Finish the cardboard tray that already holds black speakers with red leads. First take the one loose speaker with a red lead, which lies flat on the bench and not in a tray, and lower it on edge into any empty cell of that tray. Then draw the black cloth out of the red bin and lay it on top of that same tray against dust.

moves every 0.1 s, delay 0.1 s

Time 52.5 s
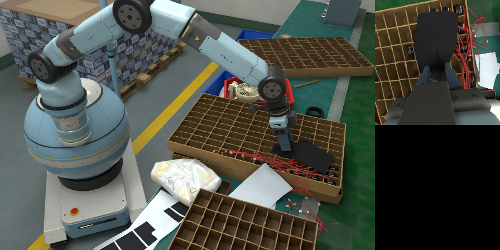C541 R586681435535593486464500407043e468580470

hold
hold
hold
hold
hold
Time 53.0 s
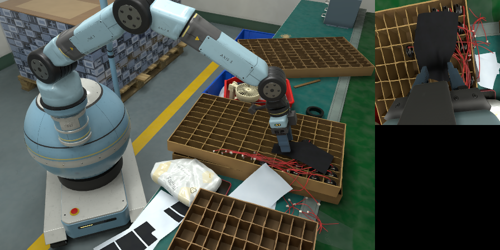C541 R586681435535593486464500407050e468580470

hold
R495491506
R490483512
R486473518
R483470522
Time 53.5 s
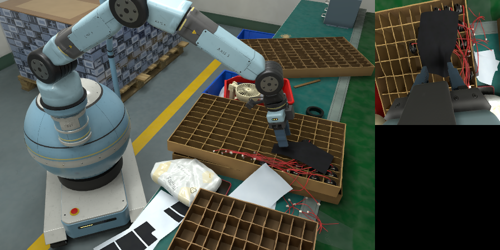C541 R583677438535593486464500407050e466576471

R480464526
R478462527
R480465524
R483471520
R488479515
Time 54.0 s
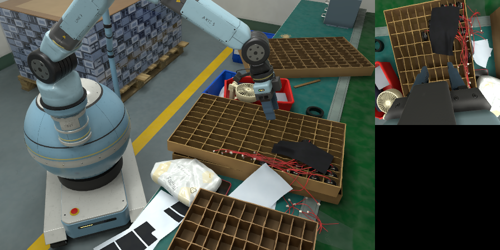C541 R572659451535593486464500407050e454559480

R492484511
R496492506
hold
hold
hold
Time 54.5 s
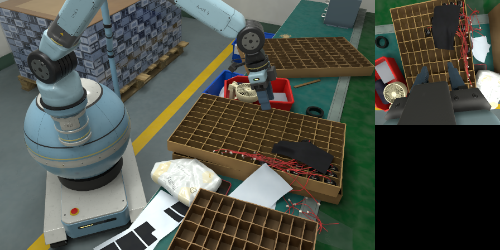C541 R569653454535593486464500407050e449554483

hold
hold
hold
hold
hold
